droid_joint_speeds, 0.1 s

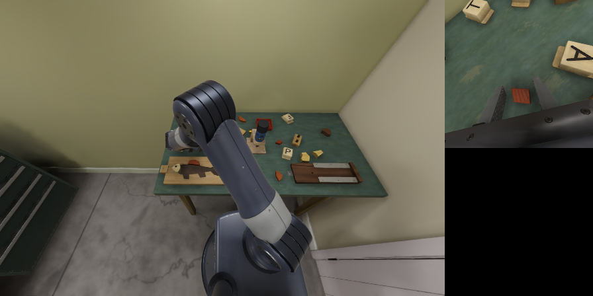R joints -45 50 87 -55 46 -64, 511 265 26, 54 -30 -79, -49 -87 0, 46. Torso joints 517. Base. Camera 14 154 673, 58 -1 -81, -1 -100 0

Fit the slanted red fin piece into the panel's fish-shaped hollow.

[-0.01, 0.01, 0.00, 0.00, 0.01, 0.01, 0.58, 0.000, 0.000, 0.000, 0.00]
